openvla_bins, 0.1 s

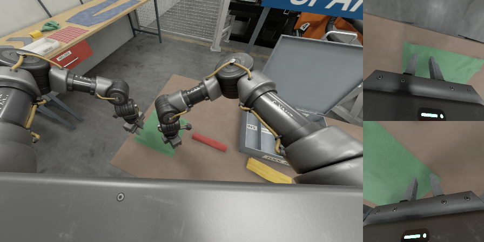R -47 120 665, 0 53 85, 53 72 -45, 32. L -240 53 712, 0 53 85, 40 -78 49, 29. Base. Head 2 58. Camera 1493, 0 -53 -85

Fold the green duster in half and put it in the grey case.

128 126 129 128 121 116 75 129 126 128 128 128 128 68 128 128 128 128 128
